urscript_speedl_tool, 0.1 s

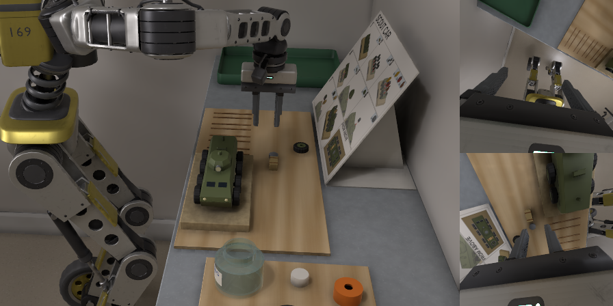R 86 544 1096, 0 100 0, -100 0 6, 33. L -112 320 1489, 0 100 0, 16 0 -99, 110. Base. Camera 662, 1 50 87, 100 -1 0

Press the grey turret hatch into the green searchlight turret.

speedl(in_tool([-0.086, -0.054, 0.161, 0.00, 0.00, 0.00]), a=5) # right
rq_move(179) # right
speedl(in_tool([0.000, 0.000, 0.000, 0.00, 0.00, 0.00]), a=5) # left
rq_move(0) # left
set_base([0.000, 0.000, 0.00])
